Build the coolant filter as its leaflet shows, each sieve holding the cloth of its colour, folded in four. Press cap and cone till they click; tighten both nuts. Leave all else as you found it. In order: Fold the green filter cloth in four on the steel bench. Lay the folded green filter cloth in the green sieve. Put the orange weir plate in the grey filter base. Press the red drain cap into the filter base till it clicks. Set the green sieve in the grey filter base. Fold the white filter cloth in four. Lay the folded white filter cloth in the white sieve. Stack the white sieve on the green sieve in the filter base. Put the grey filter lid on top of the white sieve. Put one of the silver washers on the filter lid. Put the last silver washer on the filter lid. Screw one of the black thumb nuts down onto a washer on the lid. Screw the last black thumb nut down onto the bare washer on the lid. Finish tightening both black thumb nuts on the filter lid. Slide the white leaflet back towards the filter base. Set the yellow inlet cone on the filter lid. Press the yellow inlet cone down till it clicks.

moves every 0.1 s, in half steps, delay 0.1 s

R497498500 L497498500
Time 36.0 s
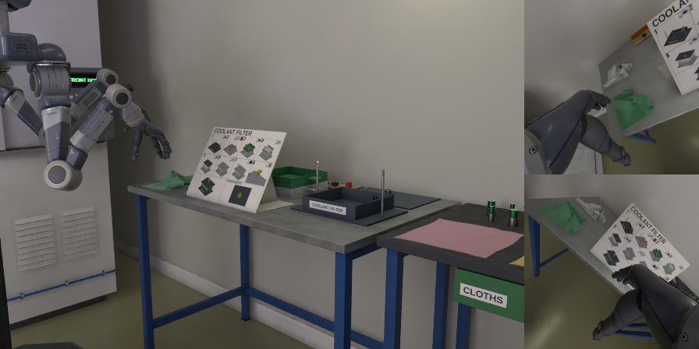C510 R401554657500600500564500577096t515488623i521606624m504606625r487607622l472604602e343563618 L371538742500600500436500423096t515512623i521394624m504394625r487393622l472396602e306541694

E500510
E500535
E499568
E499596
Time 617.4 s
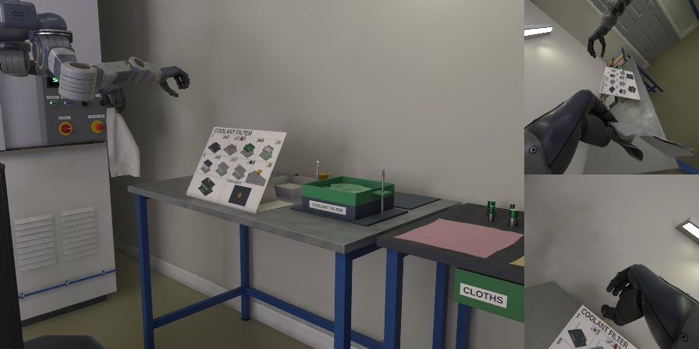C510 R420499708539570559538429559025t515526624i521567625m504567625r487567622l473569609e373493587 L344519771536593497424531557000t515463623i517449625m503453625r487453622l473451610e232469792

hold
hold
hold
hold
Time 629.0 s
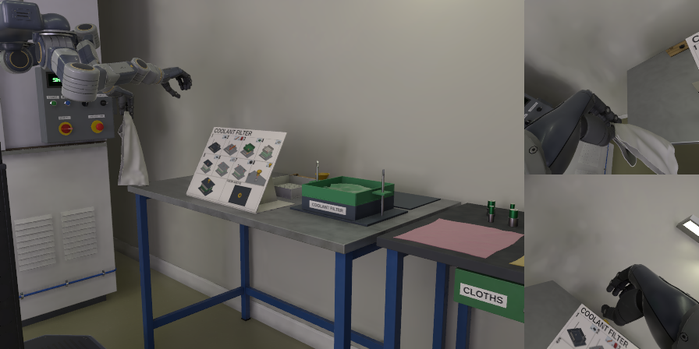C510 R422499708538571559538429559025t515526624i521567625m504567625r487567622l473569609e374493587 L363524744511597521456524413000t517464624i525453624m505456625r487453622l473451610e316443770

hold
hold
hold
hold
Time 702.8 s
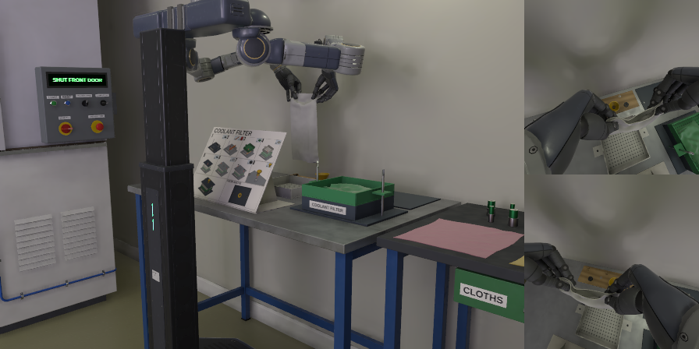C510 R556507740439576521569538562000t515544624i522554627m506553626r487547622l473549609e570476635 L539507760511578439431462438000t515457624i522446627m502451626r488453622l472451609e438477785

B505488500
hold
hold
hold
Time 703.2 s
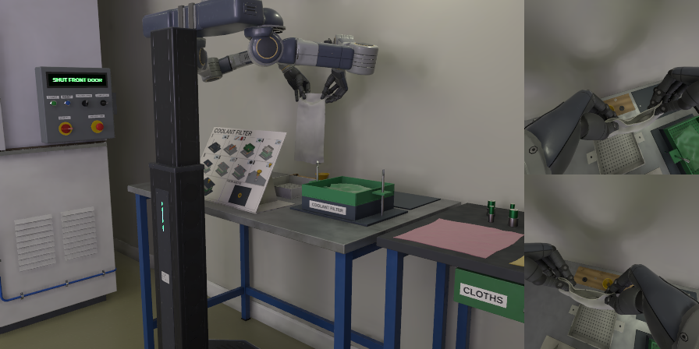C510 R560507738439577521569538562000t515544624i522554627m506553626r487547622l473549609e573476634 L542507758511578439431462438000t515457624i522446627m502451626r488453622l472451609e441477784

hold
hold
hold
hold
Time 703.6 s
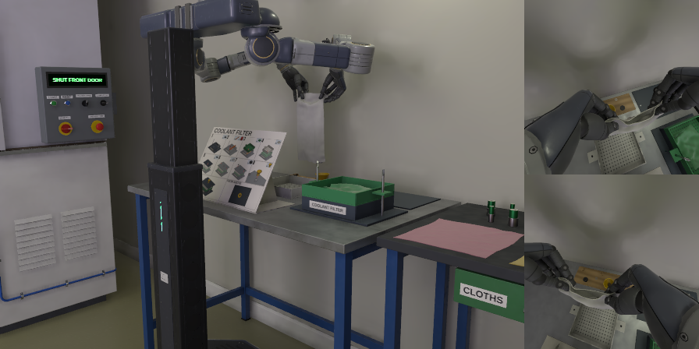C510 R559507739440577521569538562000t515544624i522554627m506553626r487547622l473549609e573476634 L542507759512578439431462438000t515457624i522446627m502451626r488453622l472451609e441477784

hold
hold
hold
hold
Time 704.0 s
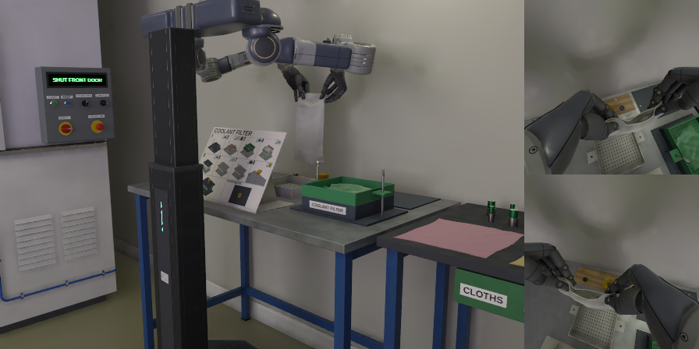C510 R559507739440577521569538562000t515544624i522554627m506553626r487547622l473549609e573476634 L542507758512578439431462438000t515457624i522446627m502451626r488453622l472451609e441477784

hold
hold
hold
hold
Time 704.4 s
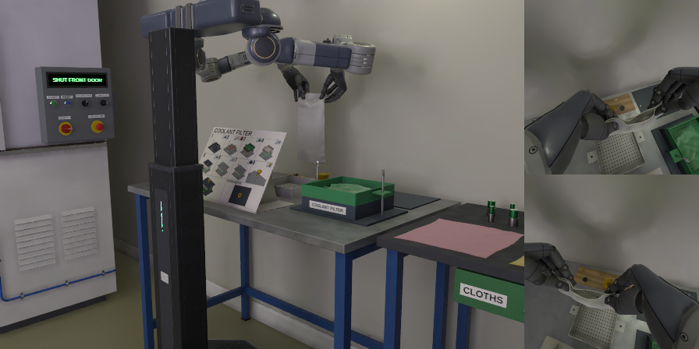C510 R560507739439577521569538562000t515544624i522554627m506553626r487547622l473549609e573476634 L542507758512578439431462438000t515457624i522446627m502451626r488453622l472451609e441477784

hold
hold
hold
hold
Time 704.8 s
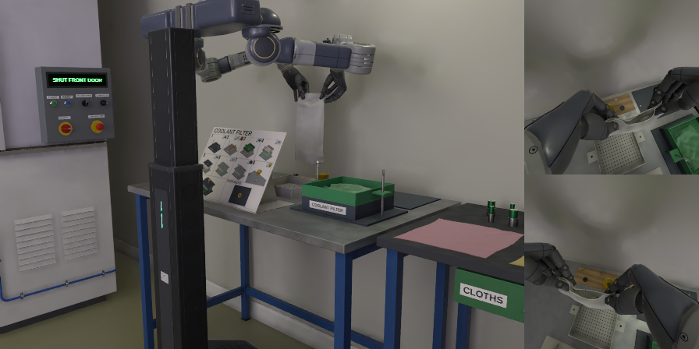C510 R559507739440577521569538562000t515544624i522554627m506553626r487547622l473549609e573476634 L542507758512578439431462438000t515457624i522446627m502451626r488453622l472451609e441477784

hold
hold
hold
hold
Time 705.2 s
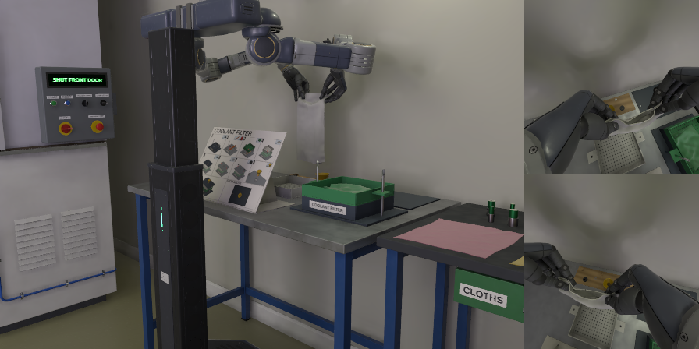C510 R559507739440577521569538562000t515544624i522554627m506553626r487547622l473549609e573476634 L542507758512578439431462438000t515457624i522446627m502451626r488453622l472451609e441477784

hold
hold
hold
hold
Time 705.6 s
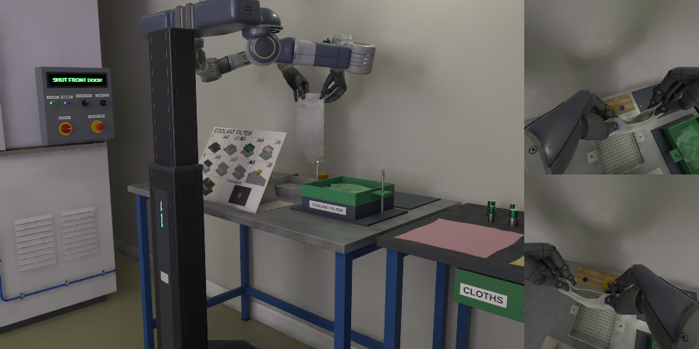C510 R559507739440577521569538562000t515544624i522554627m506553626r487547622l473549609e573476634 L542507758512578439431462438000t515457624i522446627m502451626r488453622l472451609e441477784

hold
hold
hold
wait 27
R494508501 L496508502
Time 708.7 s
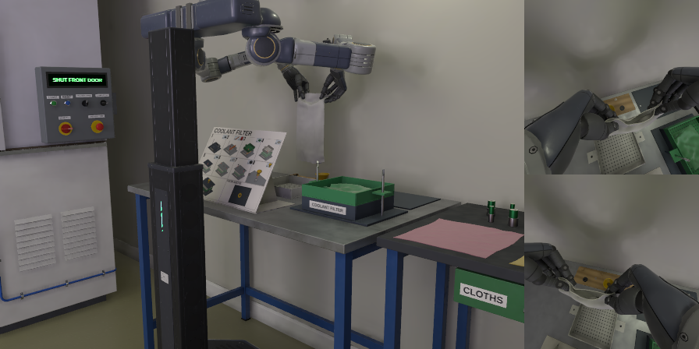C510 R559507739440577521569538562000t515544624i522554627m506553626r487547622l473549609e573476634 L542507758512578439431462438000t515457624i522446627m502451626r488453622l472451609e441477784

R491518505 L491518505
R490522510 L489522507
R490520510 L491522508
R489520507498500499500 L491520508502500501500
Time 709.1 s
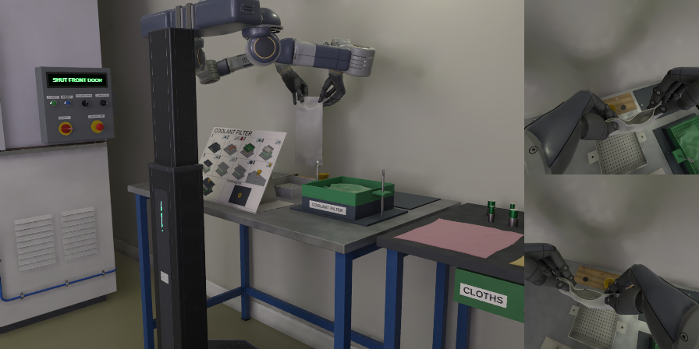C510 R558511741439577521569538562000t515544624i522554627m506553626r487547622l473549609e573478635 L541511760512578439431462438000t515457624i522446627m502451626r488453622l472451609e439480784

R491520505 L489520507
R491520505 L491520505
R492520507 L491520505
R491520508 L491520508
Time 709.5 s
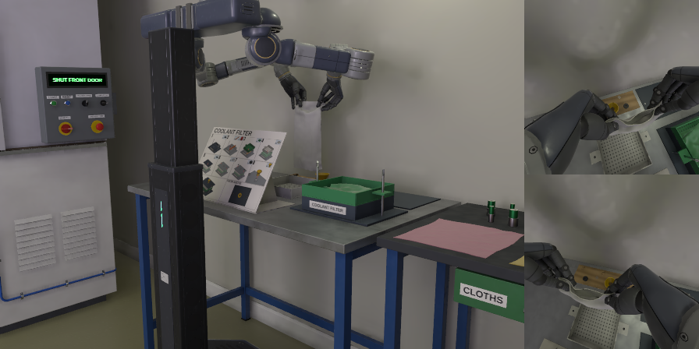C510 R556516742440577521569538561000t515544624i522554627m506553626r487547622l473549609e573480637 L539515762511579439431462438000t515457624i522446627m502451626r488453622l472451609e438482784

R489522507 L491522508
R489522507500498497500e499504512 L489522507502502501500e493506499
R492520507e499502512 L489520507
R492518507e497506513 L491520508
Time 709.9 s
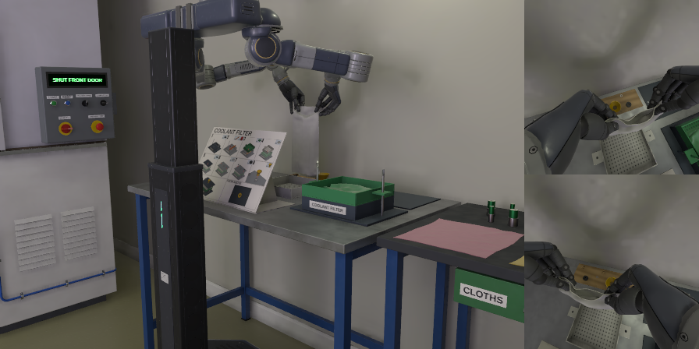C510 R555521745440578520569537562000t515544624i522554627m506553626r487547622l473549609e572482639 L537521764510579440431462439000t515457624i522446627m502451626r488453622l472451609e436485783

R491520505e497508510 L492518507
R495512504 L493512502
hold
hold
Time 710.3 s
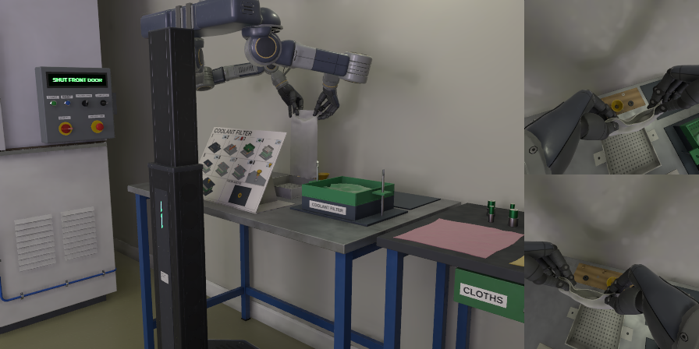C510 R554524746440578520569537562000t515544624i522554627m506553626r487547622l473549609e572483640 L536524765510579440431462438000t515457624i522446627m502451626r488453622l472451609e434486783

R498498496
hold
hold
R500498497 L498498499
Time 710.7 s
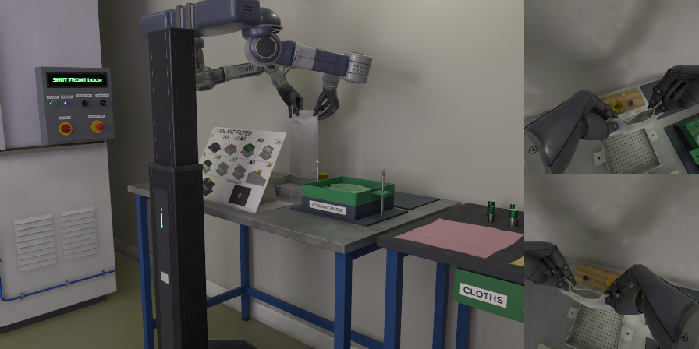C510 R554524746440578520569537562000t515544624i522554627m506553626r487547622l473549609e572483640 L536524765510579440431462438000t515457624i522446627m502451626r488453622l472451609e434487783

hold
hold
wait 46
R498508496 L498508496
R496518495 L496518495
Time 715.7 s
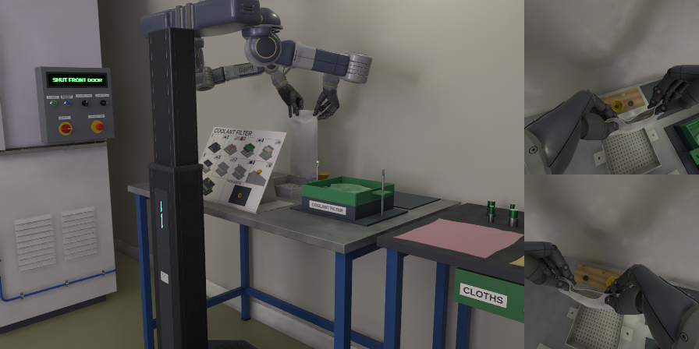C510 R554524746440578520569537562000t515544624i522554627m506553626r487547622l473549609e572483640 L536524765510579440431462438000t515457624i522446627m502451626r488453622l472451609e434486783

R495522494498500499500 L495524494502500501500
R495522494 L495524494
R496524495 L496522495
R496524495 L496522495
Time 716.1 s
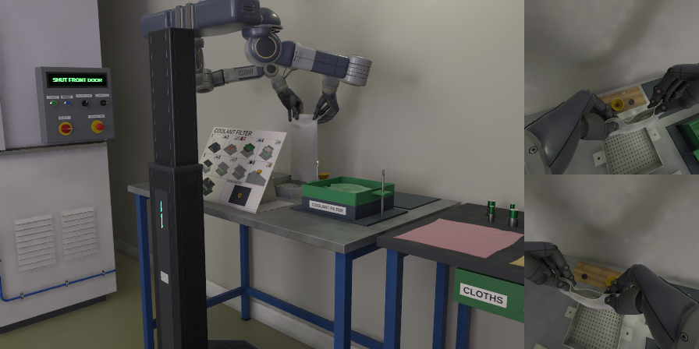C510 R553529745441578519569537562000t515544624i522554627m506553626r487547622l473549609e571485639 L536529764510580440431462438000t515457624i522446627m502451626r488453622l472451609e433489782

R496522492498500499500 L495524494502500501500
R493522492 L493522492
R489516489 L489516491
R484510485498498499500 L484510485e490502500
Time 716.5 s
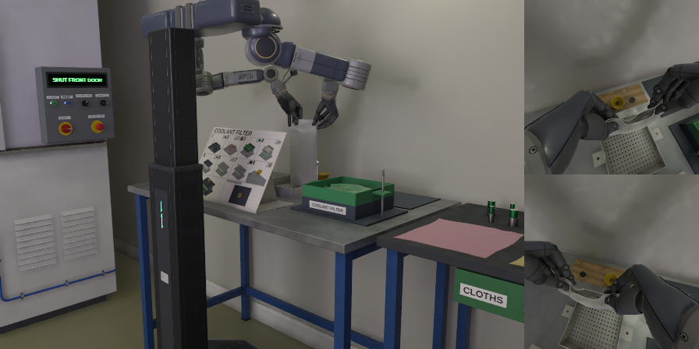C510 R553534744441579519569537562000t515544624i522554627m506553626r487547622l473549609e571488639 L535534763509580441431462438000t515457624i522446627m502451626r488453622l472451609e433492782

R482508484 L481508482
R481508482e501498496 L482508484
R482508484498500499500t506542473 L482508484
R483508482 L482508484
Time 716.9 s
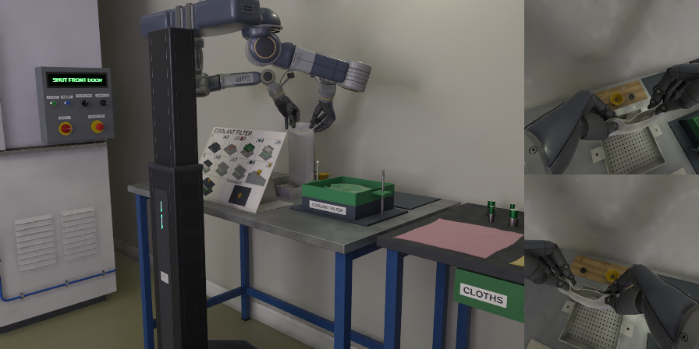C510 R549537741441579518569537562000t515544624i522554627m506553626r487547622l473549609e571489636 L532537760510580441431462438000t515457624i522446627m502451626r488453622l472451609e429493781

R483512482 L482512484500502500500
R484514485 L482514484502502501500
R484516485 L484516485
R484516485 L484516485502500501500
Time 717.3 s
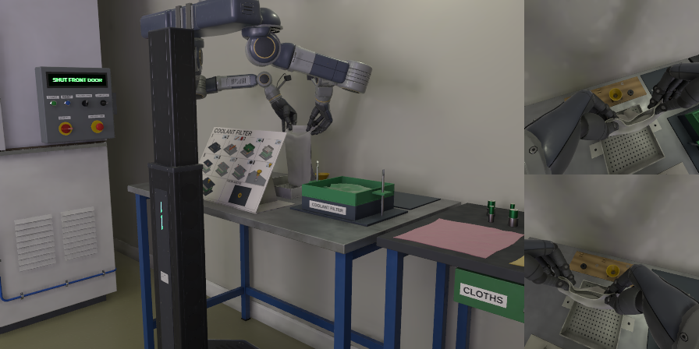C510 R545540738442579517569537562000t515544624i522554627m506553626r487547622l473549609e570491633 L528540757509580441431462438000t515457624i522446627m502451626r488453622l472451609e426496780

R484516485498500499500 L484516485
R484516485 L484516485502502501500
R484516485 L484516485e491502498
R484516485 L484516485
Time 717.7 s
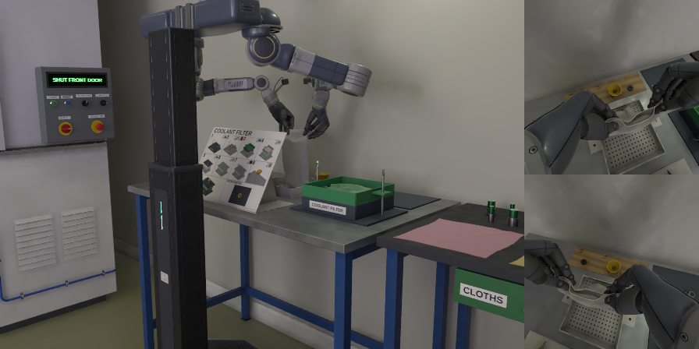C510 R542543735442580517569537562000t515544624i522554627m506553626r487547622l473549609e570493632 L525543754508581442431463438000t515457624i522446627m502451626r488453622l472451609e424498779

R484516485498498499500 L484516485502500501500
R484516485e499502494 L484516485
R484516485e499502494 L484516485
R485516483 L483516487502500501500
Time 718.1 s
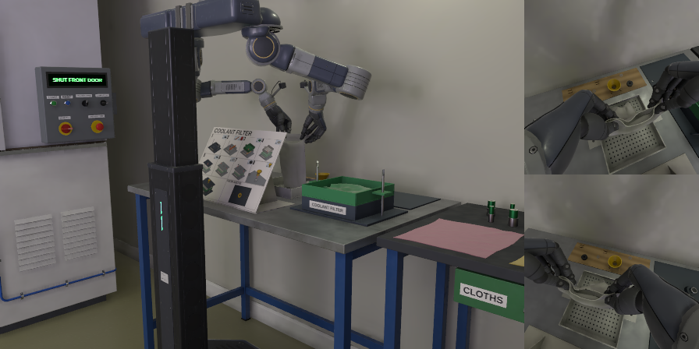C510 R539547732442580516569537562000t515544624i522554627m506553626r487547622l473549609e569495630 L521548751507581442431463438000t515457624i522446627m502451626r488453622l472451609e420499778

R484516485 L484516485
R485516486 L485514486
R487516487498500499500 L487516487
R487514487 L487516487
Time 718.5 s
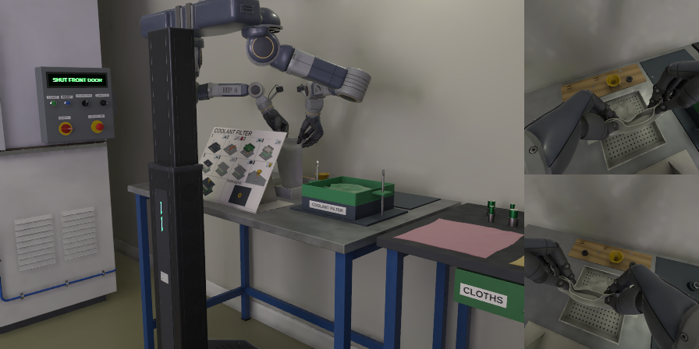C510 R536551729442580516569537562000t515544624i522554627m506553626r487547622l473549609e568497628 L518551749507582443431463438000t515457624i522446627m502451626r488453622l472451609e418501777

R485516486 L485516486
R485516486 L484516488502502501500
R487516487498498499500 L487514487
R487516487 L487514487
